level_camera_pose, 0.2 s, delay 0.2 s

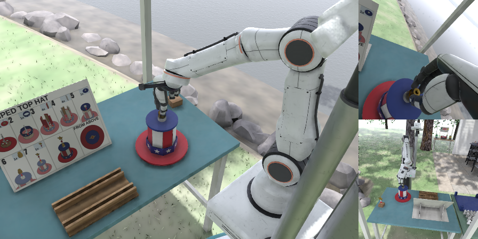R -31 834 969, 0 100 0, -23 0 97, 12, tips 23 49 176, 33 83 177, 8 82 176, -14 57 87, -30 57 78. Base. Camera 1857, 3 68 74, 100 -4 0
R492708492500600500477500597012t500500500i500500500m500500500r500500500l500500500 B500500500

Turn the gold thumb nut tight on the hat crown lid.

R492708492501600500549499587000t500512497i499495499m500498499r499502494l499502495
